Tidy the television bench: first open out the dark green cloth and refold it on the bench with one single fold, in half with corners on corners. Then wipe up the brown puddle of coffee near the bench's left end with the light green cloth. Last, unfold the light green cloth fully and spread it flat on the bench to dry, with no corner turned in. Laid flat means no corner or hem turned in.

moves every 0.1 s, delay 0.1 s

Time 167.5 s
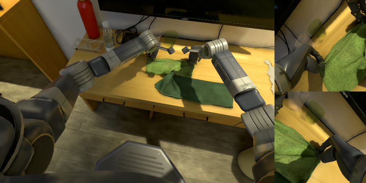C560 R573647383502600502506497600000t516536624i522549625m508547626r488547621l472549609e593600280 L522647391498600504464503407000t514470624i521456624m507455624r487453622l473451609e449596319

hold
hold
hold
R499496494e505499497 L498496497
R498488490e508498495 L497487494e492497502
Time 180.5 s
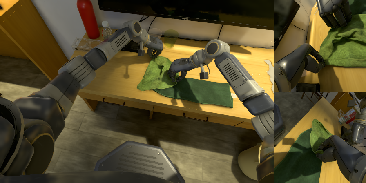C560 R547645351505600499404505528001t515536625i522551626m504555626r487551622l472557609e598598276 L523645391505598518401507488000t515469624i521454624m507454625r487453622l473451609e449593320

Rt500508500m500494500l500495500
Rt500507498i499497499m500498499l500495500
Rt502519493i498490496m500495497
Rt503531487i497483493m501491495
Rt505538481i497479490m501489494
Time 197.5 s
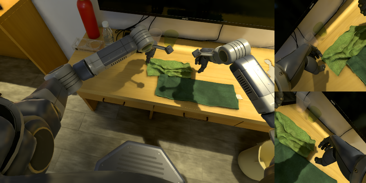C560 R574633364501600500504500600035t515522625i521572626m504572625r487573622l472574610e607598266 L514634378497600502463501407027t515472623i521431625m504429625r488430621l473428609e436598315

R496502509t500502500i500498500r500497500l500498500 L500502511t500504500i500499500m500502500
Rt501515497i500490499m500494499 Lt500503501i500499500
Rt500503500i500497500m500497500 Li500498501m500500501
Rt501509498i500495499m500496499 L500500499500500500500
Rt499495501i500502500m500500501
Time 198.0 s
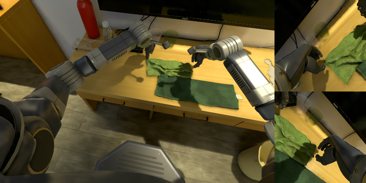C560 R572635369501600502503498600023t515529623i521567625m504569625r487569622l472572609e604597271 L514635384498600503461502408029t515475625i521431626m504431625r488430621l473429609e438596317

hold
R500500499i500503501
hold
hold
hold
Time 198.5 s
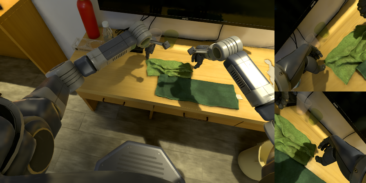C560 R572635369501600502503498600029t515526624i521569626m504569626r487569622l472572609e604597271 L514635384498600503461502408029t515475625i521431626m504431625r488430621l473429609e438596317

R497503500500502500500t500497501i500502500m500502500r500502500l500502500 L502504498499502499500t500502500i500499500m500499500r500499500l500498500
R494508501500505501500t500495501i500504500m500504500r500504500l500504500 L504508497499503499500t500503500i500497500m500497500r500497500l500497500
R493510501499506501500t500496500 L504510497499503499500t500503500
R494509501499505501500r500503500 L504510497498503499500t500503500l500498500
R495509500499504501500t500499500i500501500l500501500 L504510498
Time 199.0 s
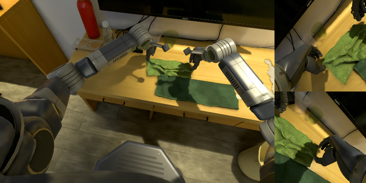C560 R570638369500600501509499600037t515521625i521573626m504573626r487573622l472575609e602598272 L516638383499600501458501409035t515478625i521428626m504428625r488427621l473426609e439597316

R496510500 L503510498500501499500
R499510500500501500500 L501511499
R500511499 L499511499
R500511499 L500511499
R500510499 L499510500
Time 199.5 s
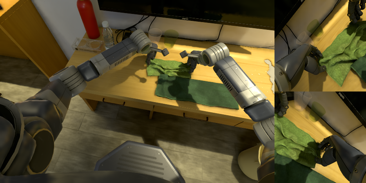C560 R569645369499600500513500599038t515520625i521573626m504573626r487574622l472576609e600601272 L517645382500600500456500410036t515479625i521428626m504428625r488427621l473425609e440599315

R499505500 L500506499
L499502499
hold
R500501499t501505500i500495500m500495500r500495500l500496500 Lt500494500i500506500m500504500r500504500l500504500
Rt501506500i500494500m500494500r500494500 Lm500505500
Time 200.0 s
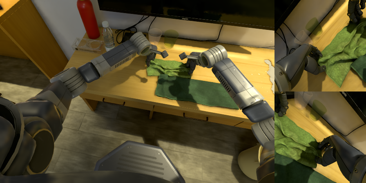C560 R569646370500600500512500599037t514521625i521573626m504573626r487574622l472576609e599602272 L517647383500600500456500410036t515479625i521428626m504428625r488427621l473425609e440600314

Rt501506500i500494500m500494500r500494500l500496500 Lt500494500i500507500m500505500r500504500l500505500
Rt500505500i500494500m500494500r500494500l500495500 Lt500494500i500507500m500505500r500504500l500505500
Rt500505500i500494500m500494500r500494500l500495500 Lt500494500i500507500m500505500r500504500l500505500
Rt500506500i500494500m500494500r500494499l501494500 Lt500494500i500507500m500505500r500504500l500505500
Rt500506500i500494500m500494500r500494499l501494500 Lt500494500i500507500m500505500r500504500l500505500
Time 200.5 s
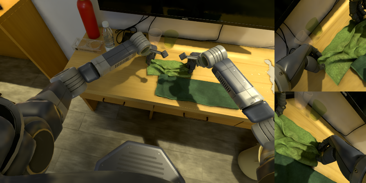C560 R569647370500600500512500599019t515529625i521563626m504563626r487563622l472567609e599602272 L517647383500600500456500410017t515471625i521440626m504436626r488434621l472433609e440600314

Rt500506499i500494499m500494499r500494500l500494500 Lt500494500i500507500m500506500r500504500l500505500
Rt500506499i500493499m500494499l500494500 Lt500493499i500508499m500506500r500504500l500505500
Rt500506500i500494500m500494500r500495500l500494500 Lt500493499i500508498m500506499r500504500l500505500
Ri500495500m500495500r500494500l500494500 Lt500493499m500506499r500504500l500506500
Rt500507499i500493499m500494499r500494500l500494500 Lt500497500m500505500r500504500l500506500
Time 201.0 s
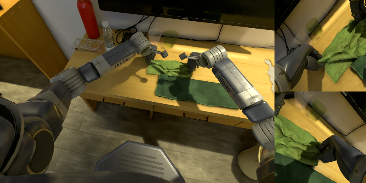C560 R569647370500600500513500599006t515534625i521556626m504554626r487555622l472558610e599602272 L517647383500600500456500410003t515464625i521449626m504445625r488441621l472442609e440600314

Rt500503499i500492498m500493499r500494500l500494500 Lt500499499m500505500r500504500l500506500
Rr500495500l500494500 Lm500506500r500504500l500506500
Rt501518495i499491497m501496498 L500501499t500495499i499501500m500502499r500506500
Rt503531488i498486494m501494495 Lt502482495i499507497m500503497r500508500
Rt504540482i498481491m501491494 Lt503471489i498513495m501506496
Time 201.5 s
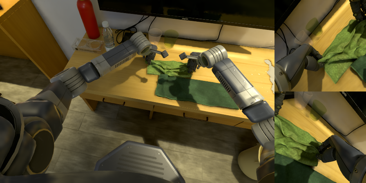C560 R569647370500600500513500599003t515534626i521553626m504551626r487547622l472549610e599602272 L517647383500600500456500410001t515465625i521450626m504448626r488448622l472450610e440600314

Ri498480491 Lt505464483i498518491m501509495
R500499499 L499500499t505466483
R500493499e503495502 L498494499500498500500i499520491
R500487499e505493503 L498487497500497500500i498520491
R500483499t505535483i498478490m501488494 L498482497500497500500e498494504
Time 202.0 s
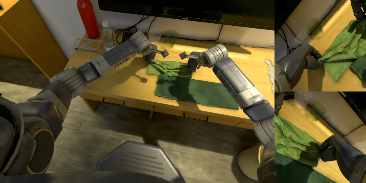C560 R569645369500600500513500599000t514539625i521554626m503552626r487547622l472549610e600601272 L516645382500600500458500409000t515460624i522448626m504449625r488453621l472451609e440600314

R500482499 L498482497500496500500e498492505
R501483498 L498482497500496500500
R500484498t506535483 L499484497500497500500
R500490499 L499490498500498500500
hold
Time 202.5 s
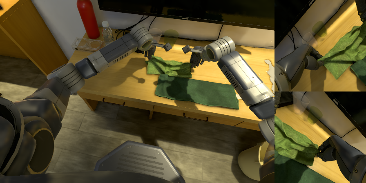C560 R569636369499600500513500599000t513539625i520554626m501552626r487547622l472549610e602598273 L516636381500600500464500407000t515460624i521448626m504449625r488453621l472451609e439597316

hold
R498493493 L497493492
R496486486 L493486484
R495484482 L492484480
R494486481 L492486479
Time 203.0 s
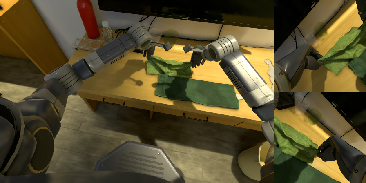C560 R568632365500600500512500599000t513539625i520554626m501552626r487547622l472549610e603598272 L514632376500600500464500407000t515460624i521448626m504449625r488453621l472451609e436598315

R494489479 L492489478
R494491476e506502489 L492491475499499500500e490503495
R493494473e506503486 L492494472500498500500e490505493
R494498472 L492498471500498500500e491508491
R494502472 L493502472
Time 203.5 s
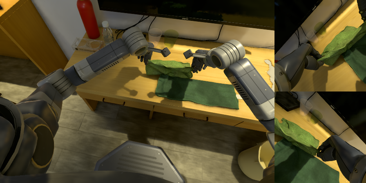C560 R565628352500600501513499599000t513539625i520554626m501552626r487547622l472549610e606599265 L510628363500600501466501406000t515460624i521448626m504449625r488453621l472451609e431600312

R494506472 L494506472499499500500
R494509474 L495509474
R495510477 L495510476
R496511479e498509481 L495512478
R496511481e499507482 L496512481
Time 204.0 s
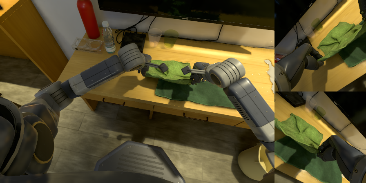C560 R562632338499600500513500599000t513539625i520554626m501552626r487547622l472549610e605606254 L507632349501600500467500406000t515460624i521448626m504449625r488453621l472451609e427607305

R497507488 L498507489
L499502496
hold
hold
hold
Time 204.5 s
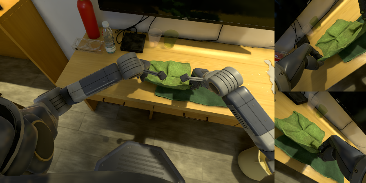C560 R561635334500600500512500599000t513539625i520554626m501552626r487547622l472549610e605609249 L506635345500600500467500406000t515460624i521448626m504449625r488453621l472451609e425610300

hold
R498503492500501500500 L497504493500498500500
R497507486 L495508487e496506491
R497509485500501500500 L495509485501498500500e495507489
R498509486500501500500 L496510486500498500500
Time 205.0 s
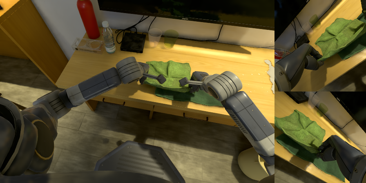C560 R560637330499600500514500599000t513539625i520554626m501552626r487547622l472549610e604610246 L505637341500600500469500405000t515460624i521448626m504449625r488453621l472451609e424612298

R498508487 L496510487500498500500
R498508489 L496510489
R498508490 L497509490500499501500
R498508491 L498508491
R498505494 L499505494500499500500
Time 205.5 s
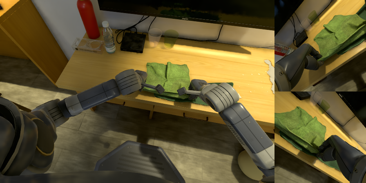C560 R559642324499600500514500599000t513539625i520554626m501552626r487547622l472549610e602613239 L503643335500600500472500404000t514460624i521448626m504449625r488453621l472451609e423616292

hold
hold
hold
hold
hold
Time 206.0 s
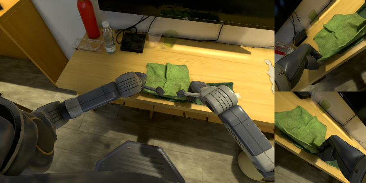C560 R559643323499600500514500599000t513539625i520554626m501552626r487547622l472549610e601614237 L503643334500600500473500404000t514460624i521448626m504449625r488453621l472451609e423617290

hold
hold
R501500499507500499500 L499501500506500498500
R501500499513500498500 L499502500512500496500
R500499499515501497500m504488494 L499501498515500496500e487503482
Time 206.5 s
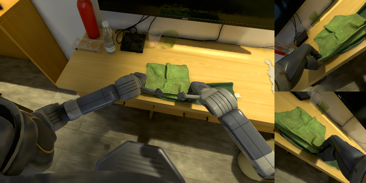C560 R559643323500600507514493599000t513539625i520554626m501552626r487547622l472549610e601614234 L503644335502600506473506404000t514460624i521448626m504449625r488453621l472451609e422617288

R500500500515501497500 L500501499515500496500
R499501500515500498500 L500502500514500495500
R499501499514499498500e504493479 L500501499513500496500t505469485i498520491
R499500499509499499500t504524489i500485494m500493495r500505500l499505500 L500500499509500498500t503479490i499512495m500503497r499495501l500496500
R500500500503500500500t502504497i501503500m500505498r500509500l498514501 L500500500503500499500t501498497i500496499m500493499r499487501l499488501
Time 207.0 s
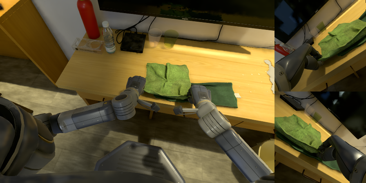C560 R559643325505594533513466593000t514540625i520554627m504553627r487547622l472549610e600613220 L503644336509594532474533409000t515459624i521448626m504449625r488453621l472451609e415618280

Rt501490500i500510499m500511499r500520502l500518500 Lt500511500i499493498m500489499r500484500l499482501
Rt501487500i499510498m501511499r500514500 Lt500514501i499486500m500486501r501490499l500487500
R500500499t500487501i499510499m500508500l502505499 L499500499t501514502i500488500r501492500l501495499
Rt500494500i500505500m500503500r500502499l501502499 Lt500506501i500494500m500496501l501497499
Rt500499500i500501500 Lt500501500r500497500
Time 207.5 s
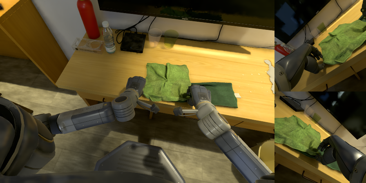C560 R559643325504594534514466593023t515528624i521566625m504566625r487565622l472567609e600613219 L503645336510594533474534410024t515473624i521434625m504434625r488435622l472434610e414618280

R500500499499500500500 L499499499499500500500
R501501494493500501500i500499500 L497501495493500502500
R501501489487500502500 L495502490487500504500
R500501486486500502500 L494502487487500504500
R500501484489500501500 L493501486490500503500
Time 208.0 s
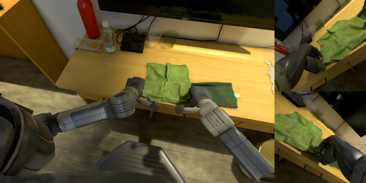C560 R560644321503598522514478597023t515528624i521566625m504566625r487566622l472568609e602612222 L502646332506598520473521406024t515472624i521434625m504434625r488434622l472431609e415618281

R502500483492500501500 L492500486493500502500
R503497484494500501500i500501500r500501500l500501500 L490498486494500502500r500499500
R505491485496498500500 L488490487496502501500
R508484487498497500500t500499500i500502500m500501500r500502500l500502500 L486482492498503501500t500501500i500499500m500499500r500499500l500499500
R514477492498496500500i500501500 L483476499498504501500r500499500
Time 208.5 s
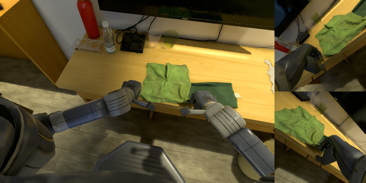C560 R562642312501600509513490599024t515528624i521567625m504566625r487567622l472569609e606608221 L496643325503600509471510405024t515472624i521434625m504434625r488433622l472431609e413617280

R519473498498494500500t500498500i500501500m500502500l500502500e521474498 L482472506498505501500t500502500i500498500m500498500r500498500l500498500
R526472507497493500500 L481470517497506501500r500499500
R531472515496492500500t500498500i500501500m500502500r500501500 L481470526496506502500t500502500m500498500r500499500l500498500e488481520
R533472520495491501500i500501500m500501500 L481470530496507502500e488476524
R531473520495491501500 L482471529496507501500
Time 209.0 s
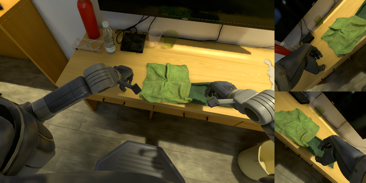C560 R575627316501600504500496600028t515525624i521568625m504569625r487569622l472571609e617593222 L486628333501600503461503408028t515475624i521432625m504431625r488431622l472429609e406609285

R519483512 L489481518497504500500
R505494503 L497493505499501500500
R500499499500500500500
hold
hold
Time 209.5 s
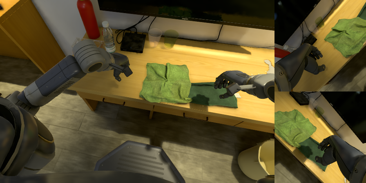C560 R582621320500600500494500600029t515525624i521569625m504569625r487569622l472571609e622584226 L482621339500600500456500410029t515475624i521432625m504431625r488431622l472428609e403603291

hold
R499500499
hold
R499500499
hold
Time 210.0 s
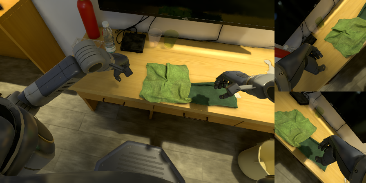C560 R582621320500600500494500600029t515525624i521569625m504569625r487569622l472571609e622584226 L482621339500600500456500410029t515475624i521432625m504431625r488431622l472428609e403603291

hold
R491505520500499500500t500501500m500499500r500499500l500499500 L514506513500501500500i500499500r500501500l500501500
R482511541t501506499i500498499m500498499r500498500l500498500 L528512527t501495500i500501500m500502500r500502500l500503500
R480514549500498500500t500502500i500498500m500498500e496504555 L534514532500502500500t500497500i500502500m500503500
R481513548501498500500t500506499i500497500m500498500r500497500l500498500e492501552 L534513531t501493499i500503500r500502500l501503500
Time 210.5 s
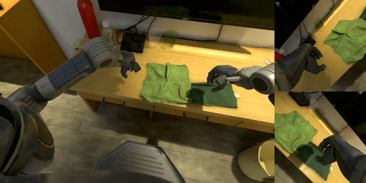C560 R577625331499600499492501600025t515528624i521567625m504568625r487568622l472569609e622586237 L490625347500600499455499411026t515473624i521432625m504432625r488432622l472430609e408602297

R480512547t500500501i500499500m500498500e488501550 L534512531501501500500t500499500m500502500r500502500
R480512547501499500500t500504500i500498500r500498500l500498500 L534512531501502500500t500495499i500502499m500502499r500503500l500502500
R481513546501498500500t501512497i500494499m500496499 L533514530t501488497i500506499m500504499r500502500e528492521
R482514543t500502500i500500501m500499500 L531515528501501499500t500499500i500500501m500501500e527493518
R485517535501499499500t501507498i500497499m500497499 L525517524501501499500t500494499i500503500m500502500
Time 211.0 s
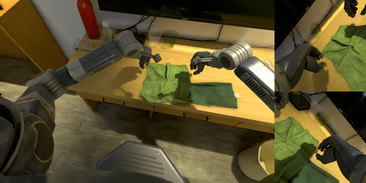C560 R566633357499600499489500599012t516536623i521562625m504564625r487565622l472567609e615586264 L509633364500600499452499412011t516463622i521438624m504436624r488436622l472433609e423599310

R488520526t499493502i500501501m500500501 L520520518t499504501i500499500m500499500
R491521519 L516521513t499506501
R493520514 L512521510t500507502i500499501m500500501
R495517509 L507517507m500500501
R497513504e495503504 L503513503
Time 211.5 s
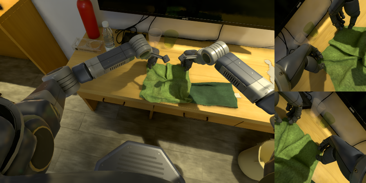C560 R561644369500600500488500599018t515530625i521564626m504564626r487565622l472567609e606589276 L518644372500600500452500413018t515469624i521436625m504436625r488436622l472433609e434599314

R499510501 L501510500
R500508500 L500509499
R500505499 L500505499
Ri500501500m500501500 Li500499500
R500504499t501500500
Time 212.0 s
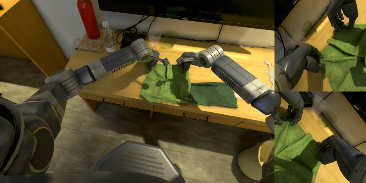C560 R560648371500600501488499599018t515530625i521563626m504563625r487565622l472567609e604591277 L519648374501600501452501413019t515470625i521437626m504436625r488436622l472433609e436600314

hold
L500503500m501500500
R503504500500501500500 L499503504i501499500
R506504501500502500500m500501500 L498503507
R509504502499502500500 L497503509500499500500
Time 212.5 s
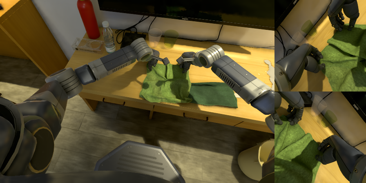C560 R561647371500600501489499599019t516529625i521563625m504563625r487565622l472567609e604591277 L519648375501600500451500413019t516471625i521437625m505437625r488436622l472433609e436600314

R510504503499502500500t499501499i501502499 L497503510t499499499i500499500
R509504502500503500500 L497503510500499500500m499499500e502495504
R509504502500503499500t498500499i500502500 L497503509
R509503502500502499500i500503501r500497500l500497500 L496503509500499501500t498499500
R510503502500502500500t499506499i499499500m500499500r500495500l500495500 L496503509t499498500i499500500m500500501r500505500l500506500
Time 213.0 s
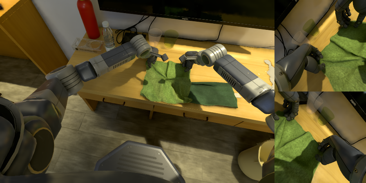C560 R565648373500600501493499600018t517531623i521564625m504563625r487565622l472567609e604591277 L518648380501600500453500412019t516470624i521437625m504437625r488436622l472433609e437598316

R510503502500503500500t500513497i499495499m500497499 L497503509500499500500t500494499i499502500m500501500
R509503502499503500500t501518495i499491498m500496499 L497503510t501489497i500505499m500502499r500504500
R509503502499503500500t500512496i500493498 L496503510500499500500t500492498i500503499r500503500
R509502502t500503499i500497499r500498500l500498500 L496502509500498501500t500498500m500500501l500501500
R507502501500502499500t499496502i500501501m500500501 L496501506t499503501i500497501
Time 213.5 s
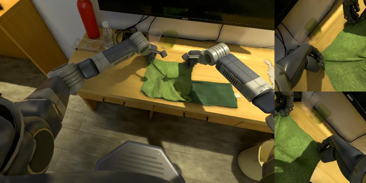C560 R569648374499600501498499600000t517546619i521557623m504558623r487560622l472562609e604591277 L517648384501600500454500411006t516462622i521442623m504440623r488442622l472439609e439597317

R504502500500501499500t499493503i500503502m500501502l500498500 Lt499504501r500501500l500501500
Rt499493503m500502502r500499500 Lt499503501l500502500
Rr500498500l500498500 Lt499503501i500498501r500501500
Rt499496501
Rt499496501i500503501
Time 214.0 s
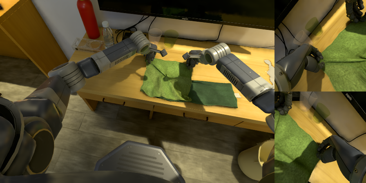C560 R570648375499600501498499600002t516540622i521557624m504557624r487557622l472559609e604591277 L517648386500600500455500411010t516466623i521440624m504440624r488443622l472442609e440596317

Rt499495501
Ri500504501 Lt499502501
Rt500495502
R501501498 L499500499r500501500
R499498498 L500498498l501501500
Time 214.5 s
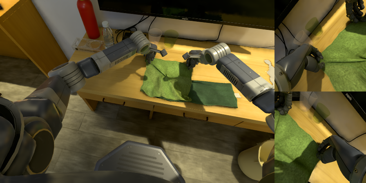C560 R570648375500600501498499600005t516538623i521558624m504558624r487556622l472558609e604591277 L517648386500600500455500411011t516466624i521440625m504440625r488443622l472442609e440596317

R498493497 L500493498500500500500
R498487497r500499500l500499500e504492501 L500487497m500501500
R502482493t500497501i500500501m500502501r500502500l500501500 L496482493500499500500
R506480485500499500500t500495500i500503500m500505500r500508500l500508500 L491479487500498500500t500503500i500497500m500497500r500492500l500491500
R509477476500498500500i500502500m500504500 L485477481500498500500e480499496
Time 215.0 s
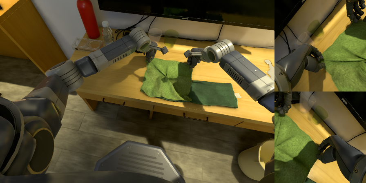C560 R570642372500600500498499600013t515533625i521562625m504560625r487557622l472559609e606588276 L516642383500600500456500410013t515468624i521439625m504440625r488444622l473442609e438595317

R512475469500497500500 L480476475500497500500t500502500r500493500e476500494
R511478464500497500500 L477478470500496500500e475503490
R509482461499497500500 L478482467500495500500e477506488
R506488459499496500500 L479488464499494500500e480509486
R502494457499495500500 L480495461499494500500e483512483
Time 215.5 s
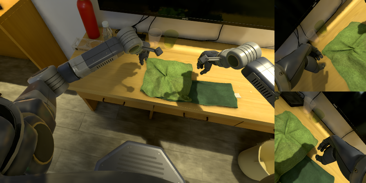C560 R576631354500600501493499600019t515530624i521563625m504564625r487564622l472566609e616586261 L505630368501600501463501407019t515470624i521436625m504437625r488435622l473434609e425597313

R499498456500495500500 L481499458499494501500e485514481
R498500456500495500500 L482500458499493501500e487514480
R498500468499496500500 L487500470499495500500e492509486
R499500487
L499501498
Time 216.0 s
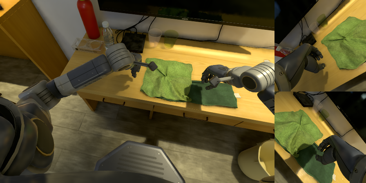C560 R576630334500600501485499599019t515530624i521563625m504564625r487564622l472566609e621588241 L497630350501600500473501404019t515470624i521436625m504437625r488435622l473434609e417604303

hold
hold
hold
hold
R501499500
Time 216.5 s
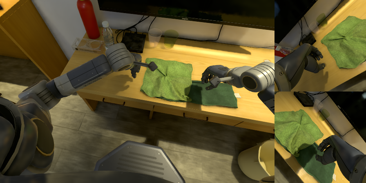C560 R576630334500600500485500599019t515530624i521563625m504564625r487564622l472566609e621588241 L497630349500600500472500404019t515470624i521436625m504437625r488435622l473434609e417604303

hold
hold
R496500498501497501500 L511509494501501500500
R493501496503494501500 L521519489501503500500
R493501496503492500500 L524522488500503500500
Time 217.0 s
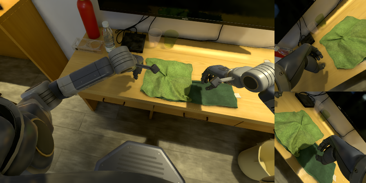C560 R575630333499600501482499598019t515530624i521563625m504564625r487564622l472566609e621588240 L500633348500600500471500404019t515470624i521436625m504437625r488435622l473434609e418604303

R493502496503492500500 L522521489500503500500
R493502496503493501500 L517521491e510506500
R493502496502493501500 L512519494
R493502496502492500500 L507516496
R493502496503492500500 L503513497
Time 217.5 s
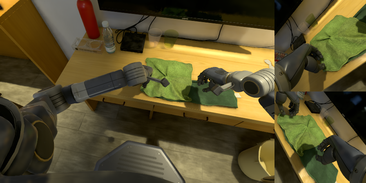C560 R571631332498600506468494594019t515530624i521563625m504564625r487564622l472566609e620589237 L510644343500600500468500405019t515470624i521436625m504437625r488435622l473434609e425608302

R493501495503493501500e501497495 L499510499
R493501496503493501500e501497496 L497507498
R493502496502492500500e500501497 L495503497
R493502496502492501500e499502497 L493502495i500500501
R493502497503493501500e499501496 L492502494m500499501
